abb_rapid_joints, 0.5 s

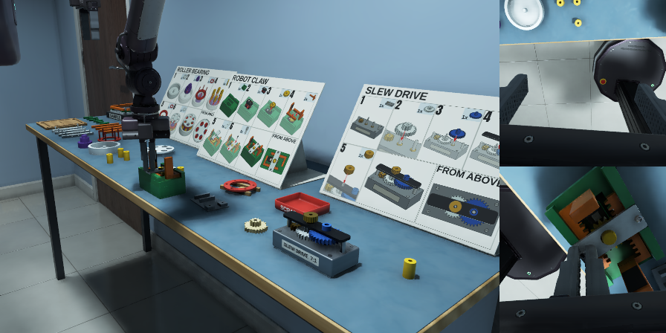R joints 96 -8 -128 87 -52 7 -61, 395 64 71, 0 0 -100, 92 -39 0, 5. L joints 9 128 2 125 -75 37 128, 348 376 383, 0 0 -100, 0 -100 0, 110. Torso joints 810. Base. Camera 82 -943 375, 49 82 -29, 86 -51 0
T_ROB_R: MoveAbsJ [95.7,-8.3,-127.6,87.4,-51.8,6.9,-60.9], vmax, fine, tool0;
T_ROB_R: g_MoveTo 5.0;
T_ROB_L: MoveAbsJ [8.7,128.3,2.5,125.1,-75.3,37.3,127.9], vmax, fine, tool0;
T_ROB_L: g_MoveTo 110.0;
Set_torso [810.3];
Set_base [0.0,0.0,0.0];

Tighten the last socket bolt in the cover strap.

T_ROB_R: MoveAbsJ [89.9,-5.0,-121.0,85.4,-59.2,2.1,-30.8], vmax, fine, tool0;
T_ROB_R: g_MoveTo 0.0;
